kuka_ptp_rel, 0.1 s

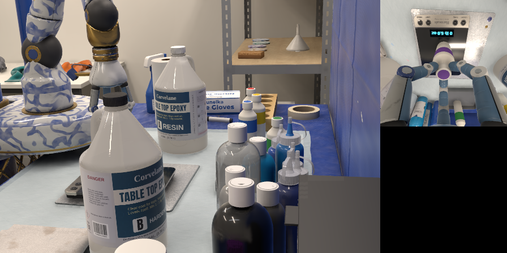R joints 0 15 -43 125 15 44 -112, 337 -220 177, 0 0 -100, 51 86 0, 23, tips 0 -20 145, 17 9 146, -17 10 146. Torso joints 578. Base. Camera 758 -1303 503, -20 94 -29, 98 19 -5

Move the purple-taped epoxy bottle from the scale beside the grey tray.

GRIP(7.2)
SET_middle({middle_x -1.2, middle_y 0.3, middle_z 0.7})
